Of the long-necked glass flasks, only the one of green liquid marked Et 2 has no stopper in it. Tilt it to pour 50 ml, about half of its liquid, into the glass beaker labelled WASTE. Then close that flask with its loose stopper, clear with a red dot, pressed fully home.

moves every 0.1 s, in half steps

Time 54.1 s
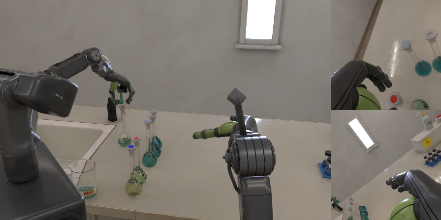C523 R529590435445534576580498560096t515488623i521606624m504606625r487607622l472604602e535647357 L453634591500600500407500464035t515479624i524429625m507428625r490460565l478461558e385600526

hold
Ll500500501
Lt500495500i500504500m500505500
hold
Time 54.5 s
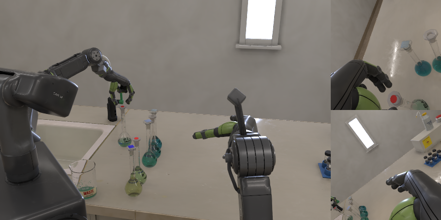C523 R529590435445534576580498560096t515488623i521606624m504606625r487607622l472604602e535647357 L453634591500600500407500464031t515477624i524430625m507430625r490460566l478461559e385600527

Lt500495500m500505500
Lt500496500i500504500m500505500
Lt500496500m500505500
Lt500496500i500504500m500505500
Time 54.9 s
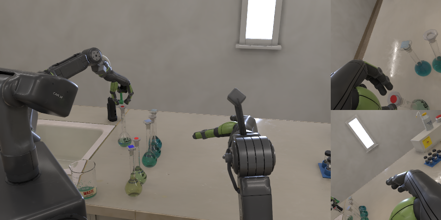C523 R529590435445534576580498560096t515488623i521606624m504606625r487607622l472604602e535647357 L453634591500600500407500464020t515471624i524435625m507437625r490460566l478461559e385600526

Lt500496500i500504500m500505500
Lt500496500i500504500m500505500
Lt500496500i500504500m500505500
Lt500496500i500504500m500505500
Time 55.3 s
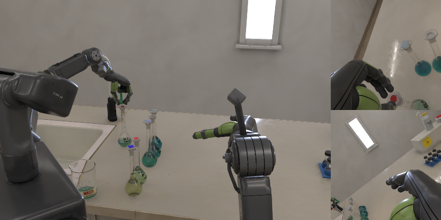C523 R529590435445534576580498560096t515488623i521606624m504606625r487607622l472604602e535647357 L453634591500600500407500464010t515467624i524440625m507443625r490460566l478461559e385600526

Lt500496500i500504500m500505500
Lt500495500i500504500m500505500
Lt500495500i500504500m500505500
Lt500495500i500504500
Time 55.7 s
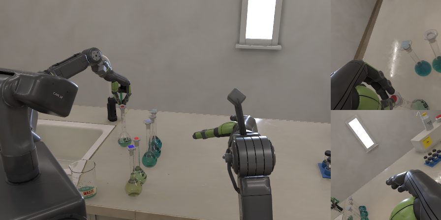C523 R529590435445534576580498560096t515488623i521606624m504606625r487607622l472604602e535647357 L453634591500600500407500464000t515461624i524444625m507449626r490460566l478461559e385600526

Lt500495500i500504500
L500502496i500505500
L500506496t500495499i499501500m499502499
L499510498t501490496i499503498m499505497r500499498l501499498
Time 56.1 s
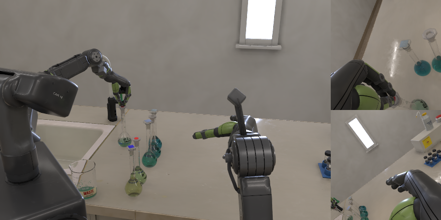C523 R529590435445534576580498560096t515488623i521606624m504606625r487607622l472604602e535647357 L454635591500600500407500464000t515459625i524448626m507449626r490460566l478461559e385601527

L497510499t500495498i499501499m500503498r500500497l501499497
L497512499r500500497
L496518500t500492497i499503499m500504498r500500497l500500498
L495526503t501486495i499506498m499507497r500500497l500500498
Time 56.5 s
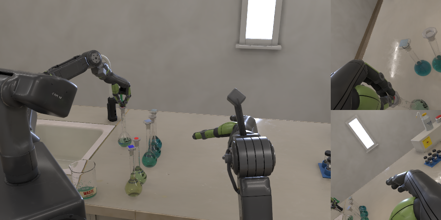C523 R529590435445534576580498560096t515488623i521606624m504606625r487607622l472604602e535647357 L453636591501600500407501464000t515457624i523448625m507450625r490460562l479460556e385601527

L495534504l500500498
L494540507r500500497l501499498
L494546510l501499498
L494548510r500499497l500499498
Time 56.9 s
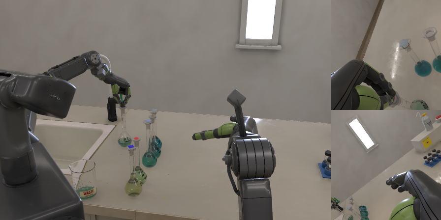C523 R529590434445533576580497560096t515488623i521606624m504606625r487607622l472604602e535647357 L453636591503600501407503464000t515455624i524449625m506450625r490460559l479460554e385602527

Ll500500498
Ll500499498
Lr500499499
hold
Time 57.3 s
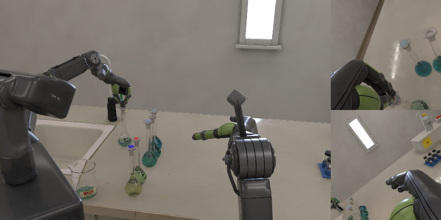C523 R529590434445534576580497559096t515488623i521606624m504606625r487607622l472604602e535647357 L454636591503600501407503464000t515455624i524449625m506450625r490459557l479458551e385602527

L494552510
L492556511r499499499
L492560511
L490564511
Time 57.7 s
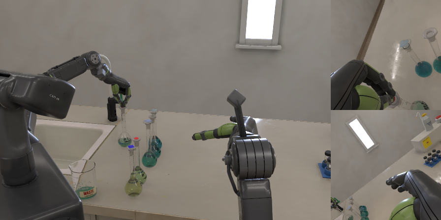C523 R529590433445533576580497559096t515488623i521606624m504606625r487607622l472604602e535647357 L454636591504600501407504464000t516455623i524449625m506450625r490458556l478458551e385602527

hold
hold
L495520504t500494498i499500500m500500499
L496480497t499519504i502480504m501478504r500502502l500500502
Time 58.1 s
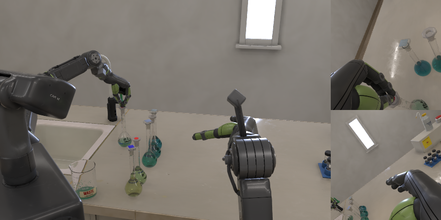C523 R529590435445534576580498559096t515488623i521606624m504606625r487607622l472604602e535647357 L453636591501600500407501464000t515456624i524447625m506449625r490458556l478458551e386602527

L498458490501500502500t499547502i503458503m502453503r500502507l501503505e488480493
L492446475508500498500t500555499i502455500m501452501r500502509l501502505
R496496487 L483452450517500494500i498465495m499465497l500501503
L474462432526500490500m498484497r500499503l500500502
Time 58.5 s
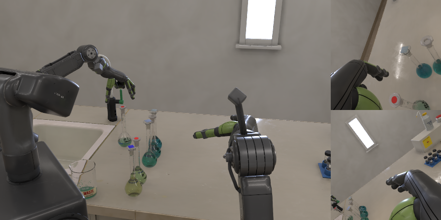C523 R530590435445534576580498560096t515488623i521606624m504606625r487607622l472604602e535646357 L451627585503600509407506464095t515508624i525400626m507398627r490460565l478460556e378601525

L475468430530500488500m499493498r500500502l500500502
L478472435528500489500t500502499r500500501
L482472440525502492500l500500502
R502500499 L482470444523502493500
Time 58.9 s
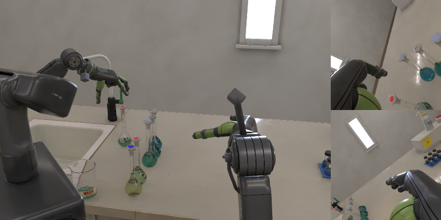C523 R529590435445534576580498560096t515488623i521606624m504606625r487607622l472604602e535646357 L447621573511595530408521467096t515512623i523399626m506394625r490460566l478461559e363614520

L482472449519500493500
L486478456514500496500
L490484469510502498500
L493490481505502497500
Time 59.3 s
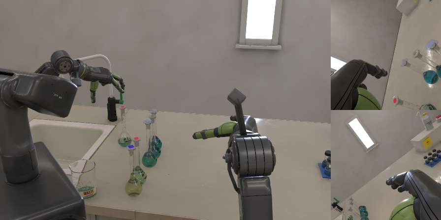C523 R529590435445534576580498560096t515488623i521606624m504606625r487607622l472604602e535647357 L444617565515591539409528470096t515512623i523399626m506394625r490460566l478461559e359622518

L498496490502500499500
L499496494
hold
hold
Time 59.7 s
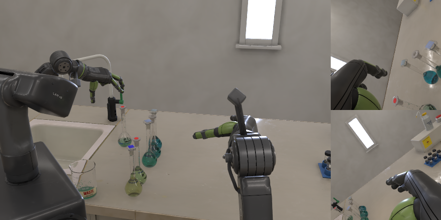C523 R530590435445534576580498560096t515488623i521606624m504606625r487607622l472604602e535647357 L444616565515591540409528470096t515512623i523398626m506394625r490460566l478461559e358622517

hold
hold
hold
hold
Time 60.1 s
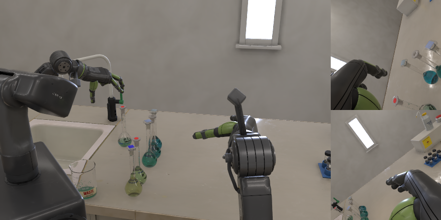C523 R529590435445534576580498560096t515488623i521606624m504606625r487607622l472604602e535647357 L444616565515591540409528470096t515512623i523398626m506394625r490460566l478461559e358622517

hold
hold
hold
hold
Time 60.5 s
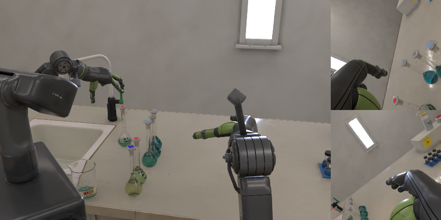C523 R530590435445534576580498560096t515488623i521606624m504606625r487607622l472604602e535647357 L444616565515591540409528470096t515512623i523398626m506394625r490460566l478461559e358622517

hold
hold
hold
hold
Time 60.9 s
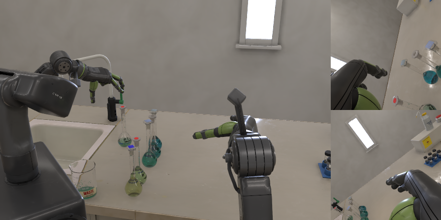C523 R530590435445534576580498560096t515488623i521606624m504606625r487607622l472604602e535647357 L444616565514591540409528470096t515512623i523398626m506394625r490460566l478461559e358622517

hold
hold
hold
hold
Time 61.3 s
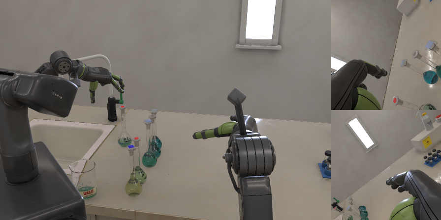C523 R530590435445534576580498560096t515488623i521606624m504606625r487607622l472604602e535647357 L444616565515591540409528470096t515512623i523398626m506394625r490460566l478461559e358622517

hold
hold
hold
hold
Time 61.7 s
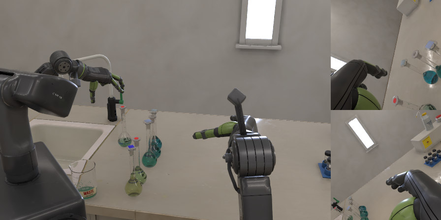C523 R530590435445534576580498560096t515488623i521606624m504606625r487607622l472604602e535647357 L444616565515591540409528470096t515512623i523398626m506394625r490460566l478461559e358622517

hold
hold
hold
hold
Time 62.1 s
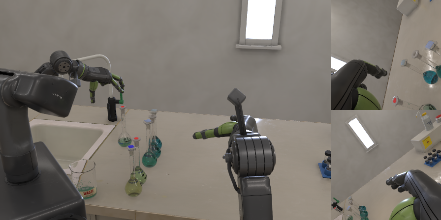C523 R530590435445534576580498560096t515488623i521606624m504606625r487607622l472604602e535647357 L444616565515591540409528470096t515512623i524398626m506394625r490460566l478461559e358622517

hold
hold
hold
hold
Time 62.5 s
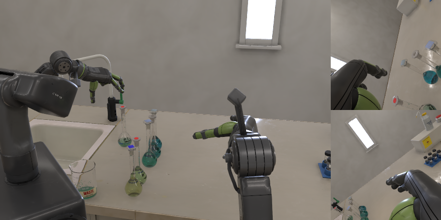C523 R530590435445534576580498560096t515488623i521606624m504606625r487607622l472604602e535647357 L444616565515591540409528470096t515512623i524398625m506394625r490460566l478461559e358622517

hold
hold
hold
hold
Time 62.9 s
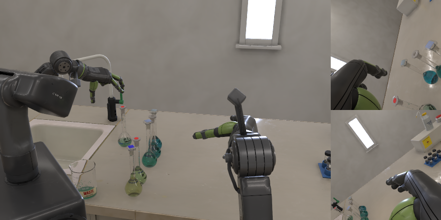C523 R530590435445534576580498560096t515488623i521606624m504606625r487607622l472604602e535647357 L444616565515591540409528470096t515512623i524398625m506394625r490460566l478461559e358622517

hold
hold
hold
hold
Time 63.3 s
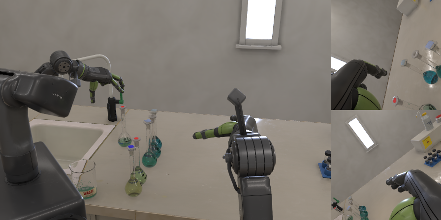C523 R530590435445534576580498560096t515488623i521606624m504606625r487607622l472604602e535647357 L444616565515591540409528470096t515512623i524398625m506394625r490460566l478461559e358622517

hold
hold
hold
hold
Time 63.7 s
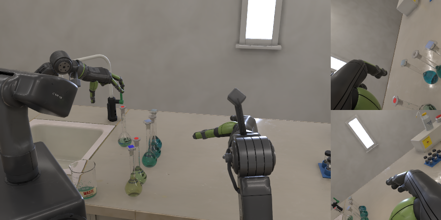C523 R530590435445534576580498560096t515488623i521606624m504606625r487607622l472604602e535647357 L444616565515591540409528470096t515512623i524398625m506394625r490460566l478461559e358622517

done
